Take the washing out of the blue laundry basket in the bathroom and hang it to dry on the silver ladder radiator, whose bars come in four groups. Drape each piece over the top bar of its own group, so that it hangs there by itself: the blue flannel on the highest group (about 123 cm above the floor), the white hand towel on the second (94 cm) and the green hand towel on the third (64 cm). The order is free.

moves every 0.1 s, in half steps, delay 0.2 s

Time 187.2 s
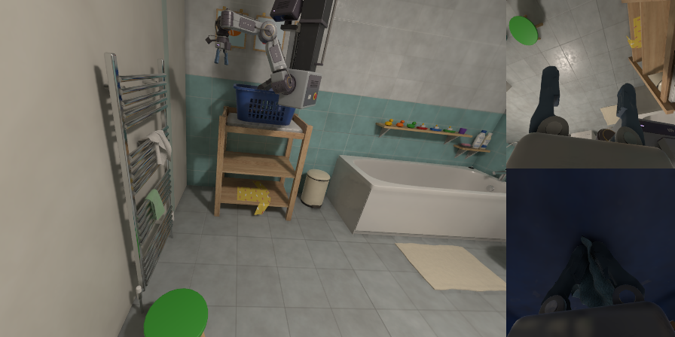C524 R529595729500600500431500573003e569497719 L462495582500600500553500585072e519451574

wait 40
R502488501502500501500
R503472502502498504500
R505444506504498505500
R509420511505498506500
R510400514507498507500
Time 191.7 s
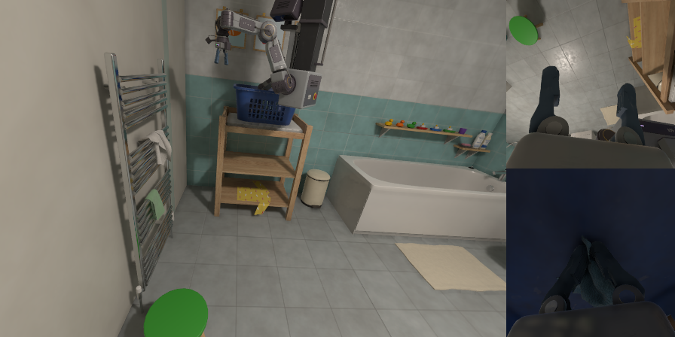C524 R529592729499600501431499572002e570495719 L462495582500600500553500585072e519451574

R511390515507496507500
R511386515507496507500
R513384513507496507500
R509382511509496508500e557442488
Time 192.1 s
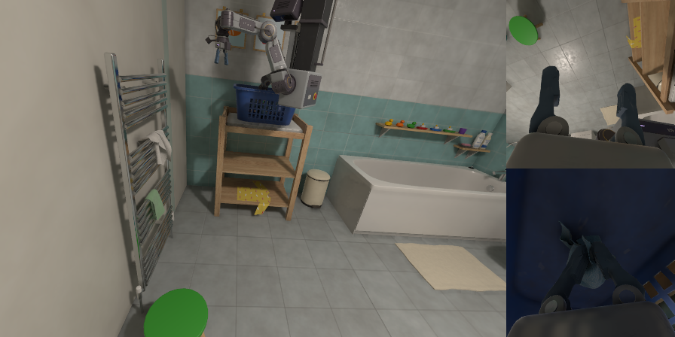C524 R531574731494600505430492571002e578484720 L462495582500600500553500585072e519451574

R506382509510496510500
R502380508512496511500
R500378507514496515500
R495374504515496517500
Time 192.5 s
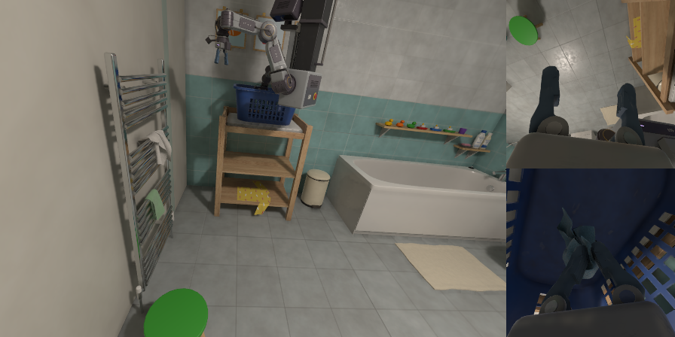C524 R532554733488599511429484568002e589473718 L462495582500600500553500585072e519451574

R492372502518496520500
R486370500520496521500
R482368498521496522500
R481368496520496523500
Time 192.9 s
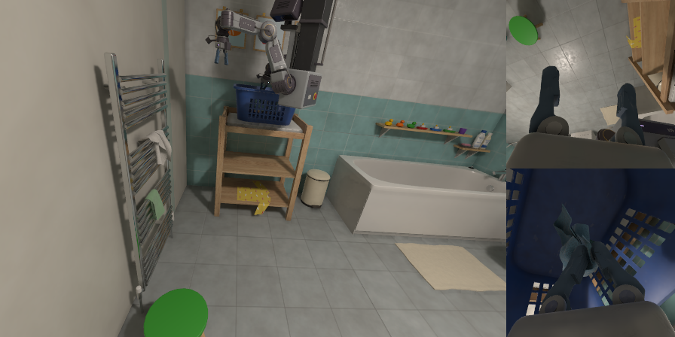C524 R531531734477595520430469564002e598464713 L462495582500600500553500585072e519451574

R479368495522496525500e530474470
R480368494522496525500e524486482
R480368494522494525500e516490487
R480368494522494525500
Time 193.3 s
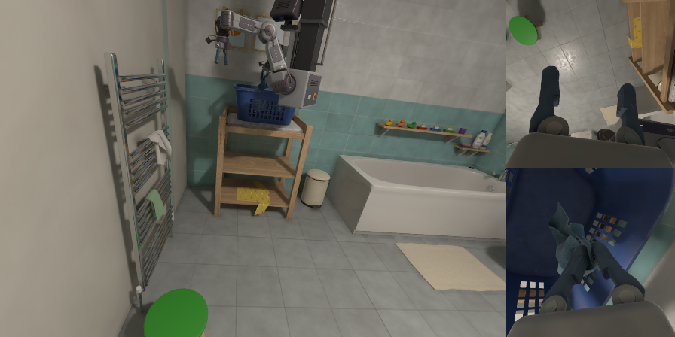C524 R528511733465589530433454558002e605458706 L462495582500600500553500585072e519451574

R479370495522496525500
R481376496520496523500e503482471
R483386496519496522500e497486479
R488414497513496516500
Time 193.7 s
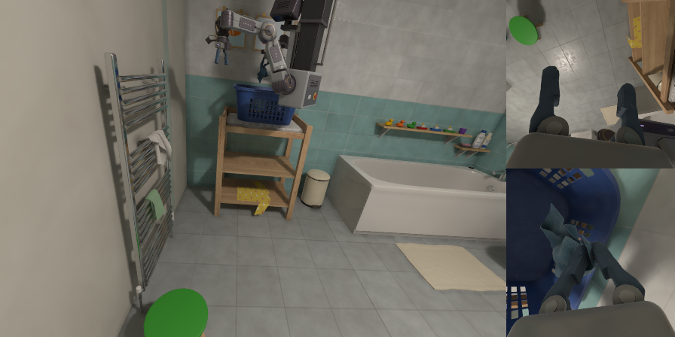C524 R525485732449576540441435548002e608455702 L462495582500600500553500585072e519451574

R489442498509498511500
R494470498
hold
R500496500502500501500
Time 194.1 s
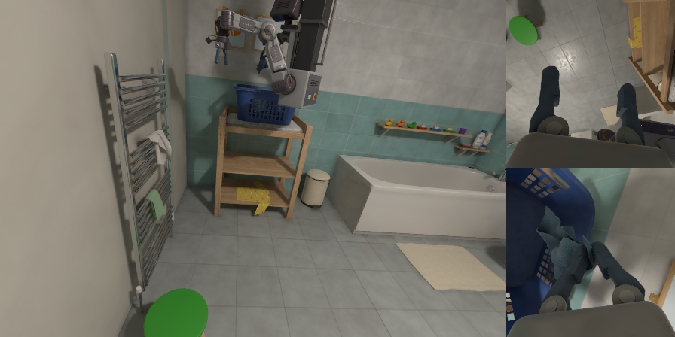C524 R523471731442568544446427542002e607453699 L462495582500600500553500585072e519451574

hold
hold
hold
hold
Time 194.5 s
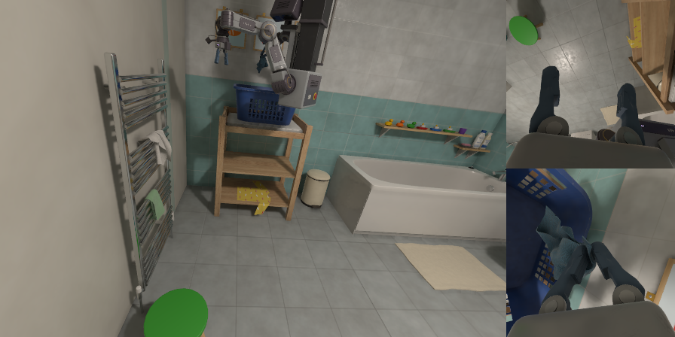C524 R522470731441567545447426541002e607452698 L462495582500600500553500585072e519451574

R502514501497502498500
R501532503493506493500
R504564505484510484500
R505588506477514477500
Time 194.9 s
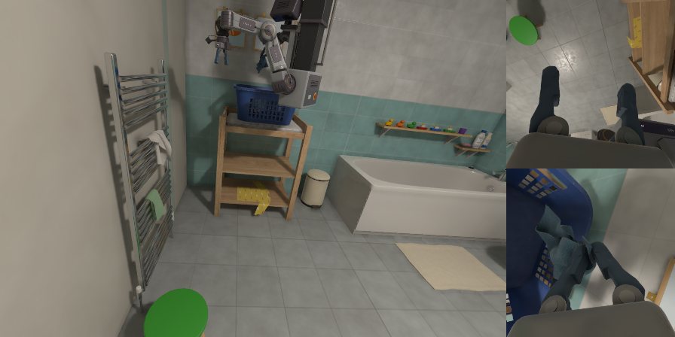C524 R522470731442567545447426541002e607453698 L462495582500600500553500585072e519451574

R510608507473516472500
R510616507471518471500
R510620507470520470500
R510622507470520470500e452520518
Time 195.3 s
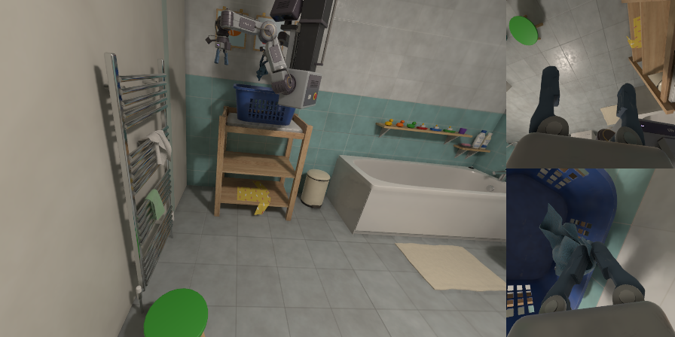C524 R523486733456580539442441555002e603454701 L462495582500600500553500585072e519451574

R507628505470522473500e450524519
R505632503471522475500
R499636502473524479500
R496636499475524483500
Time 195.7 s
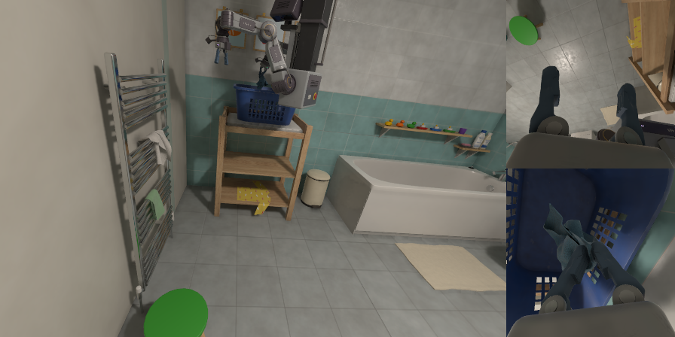C524 R525509734476593528441463572002e595458704 L462495582500600500553500585072e519451574

R491636499477524487500
R489634498481524489500
R488634497481526489500
R488634497482526490500
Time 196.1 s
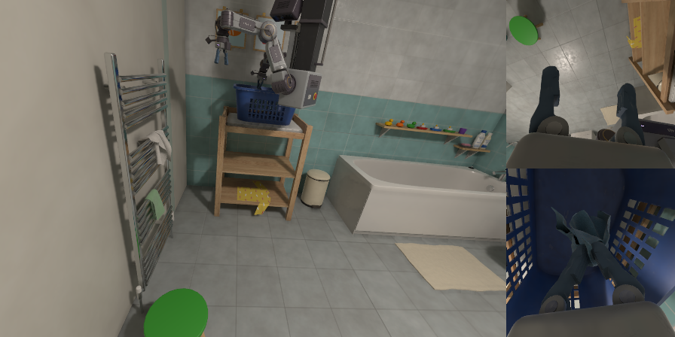C524 R524530734488598517449479583002e585466710 L462495582500600500553500585072e519451574

R489634498481524492500
R494630498483522493500
R508612503487518494500
R524592507491514496500
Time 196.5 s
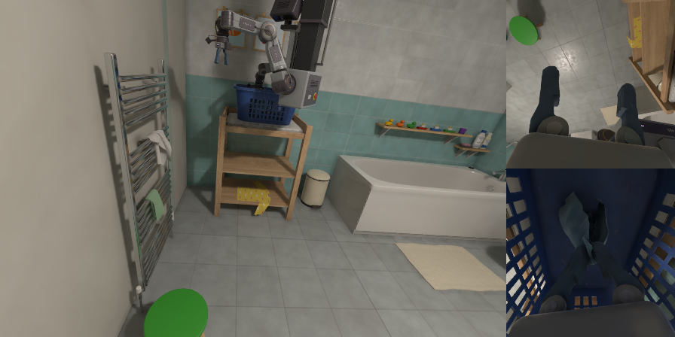C524 R522557733497600506463494593002e576478715 L462495582500600500553500585072e519451574

R543572515
R555562518
R563554518
R563552518500500500500
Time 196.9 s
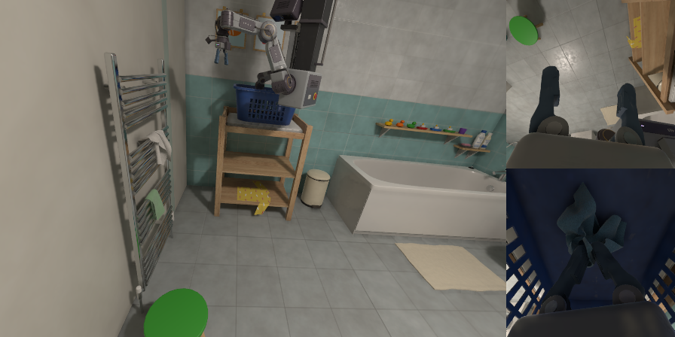C524 R527573735500600500470500595002e574488719 L462495582500600500553500585072e519451574

R563550518
R564550519
R565550518
R564548517
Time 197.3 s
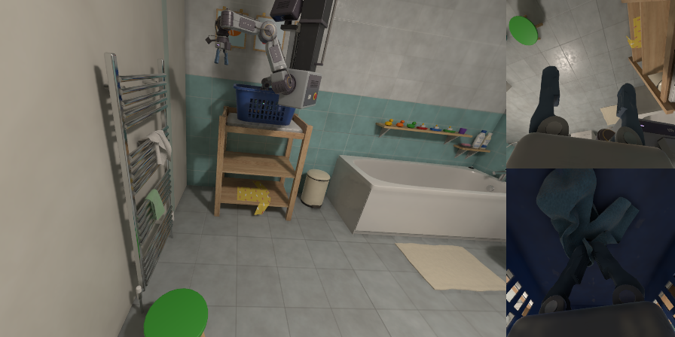C524 R538583738500600500470500595002e582492725 L462495582500600500553500585072e519451574

R553540514
R540530513500500500534
R522518507
hold
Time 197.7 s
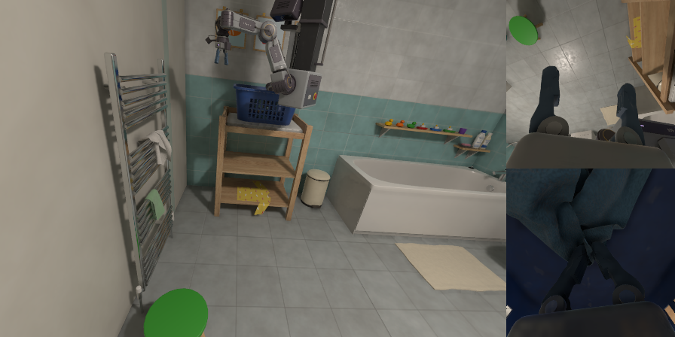C524 R548591741500600500470500595002e589496728 L462495582500600500553500585072e519451574

hold
hold
hold
hold
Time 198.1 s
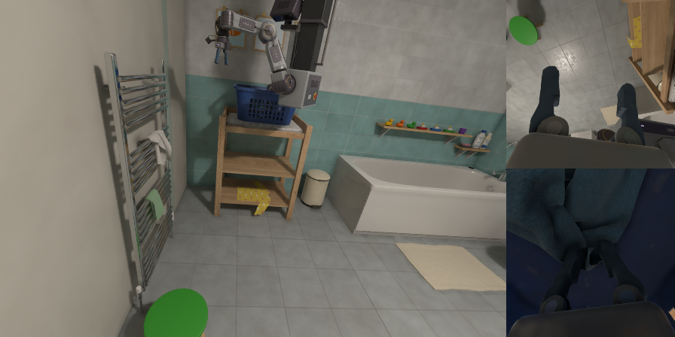C524 R550592742500600500470500595023e591497729 L462495582500600500553500585072e519451574

hold
R500498500
R500486500
R500472500
R498450499
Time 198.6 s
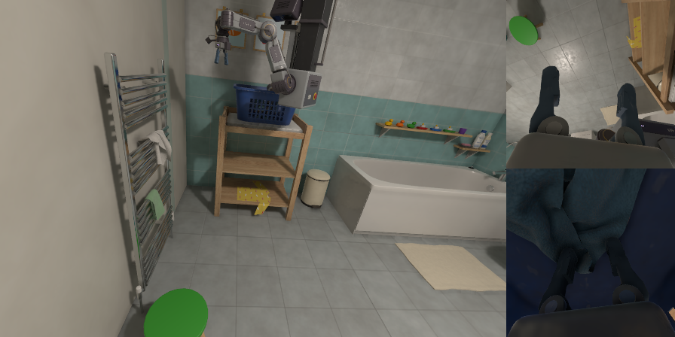C524 R550592742500600500470500595036e591497729 L462495582500600500553500585072e519451574

R492438497
R472436491
R448446484
R422462476
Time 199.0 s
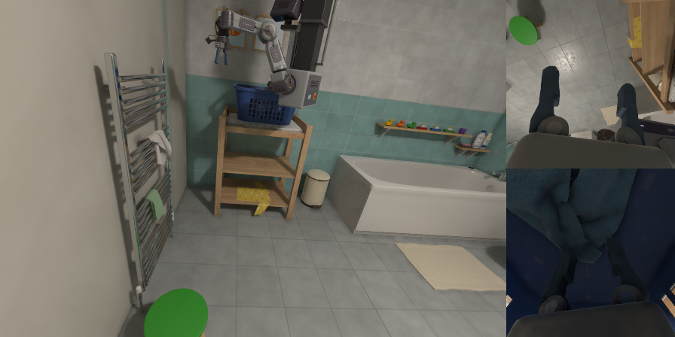C524 R550587741500600500470500595036e593493728 L462495582500600500553500585072e519451574

R405476472
R398484469
R400486469
R420490475
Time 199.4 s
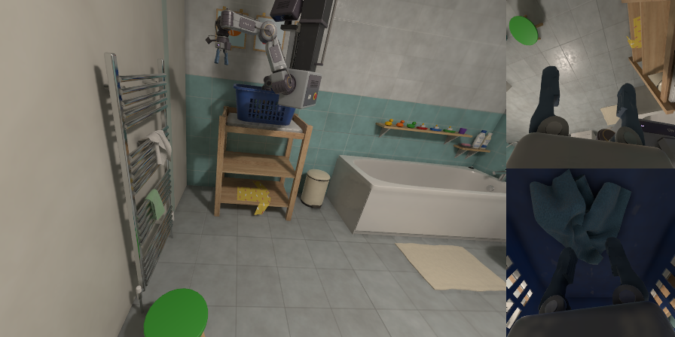C524 R538577738500600500470500595036e584489725 L462495582500600500553500585072e519451574

R445494482
R471496490
hold
hold
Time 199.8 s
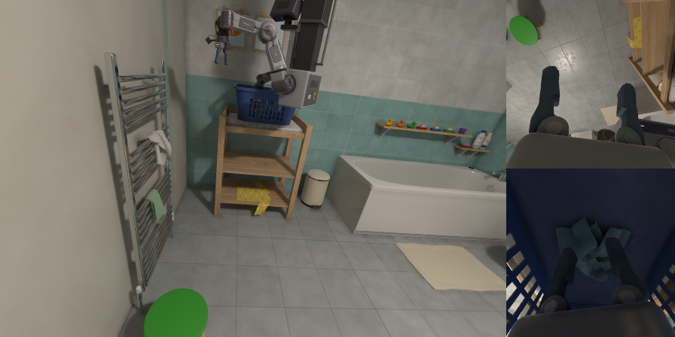C524 R523575733500600500470500595036e572490718 L462495582500600500553500585072e519451574

hold
R505506493500502500500
R510514485500508500500
R521526473500514500500
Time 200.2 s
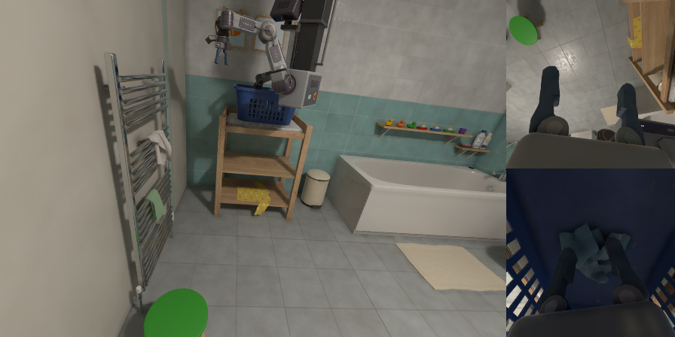C524 R522575733500600500470500595036e570491718 L462495582500600500553500585072e519451574

R529536461500520500500
R533542455500522500500
R534544453500524500500
R529542461500518500500
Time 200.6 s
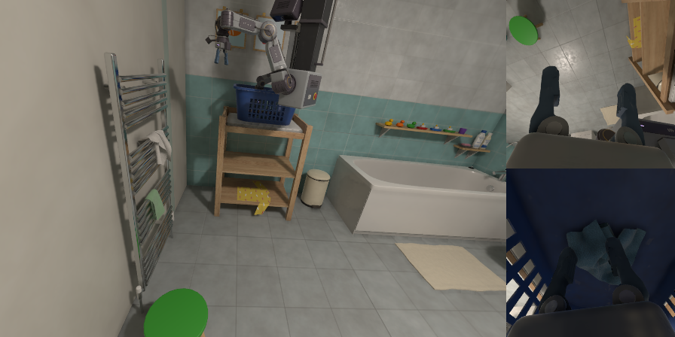C524 R525580728500600500479500598036e573492720 L462495582500600500553500585072e519451574

R519536472500514500500
R510532485
R506530492
R502530497
